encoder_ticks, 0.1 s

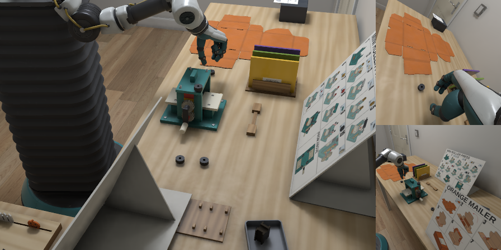R joints 28 0 83 21 -81 -35, 570 -169 87, 0 -1 -100, 80 61 0, 30, tips 15 24 124, 23 69 126, 6 69 125, -10 40 66, -21 39 59. Torso joints 428. Base. Camera 522 -1340 720, -2 79 -61, 100 1 -1
2371,2051,2994,2293,1126,1649,30,15,24,124,23,69,126,6,69,125,-10,40,66,-21,39,59,428,0,0,2048

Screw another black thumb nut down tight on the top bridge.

2418,2037,2876,2363,1125,1476,30,15,24,124,23,69,126,6,69,125,-10,40,66,-21,39,59,428,0,0,2048
